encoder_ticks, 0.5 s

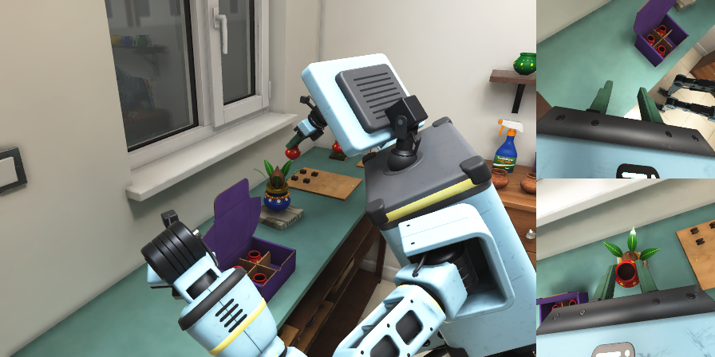R joints 150 75 -81 135 -103 103 77, 446 -373 312, 61 -27 -74, -41 -91 0, 35. L joints 95 53 -23 89 -79 103 -40, 550 340 262, 19 -62 -76, -96 -29 0, 44. Torso joints 324. Base. Camera 282 919 752, 18 -90 -40, -98 -19 0
3750,2903,1124,3583,880,3225,2922,35,3130,2656,1782,3061,1145,3224,1597,44,324,0,0,2048

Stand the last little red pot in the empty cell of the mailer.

3721,2704,1088,3591,879,3189,3065,22,3130,2656,1782,3061,1146,3224,1597,44,325,0,0,2048
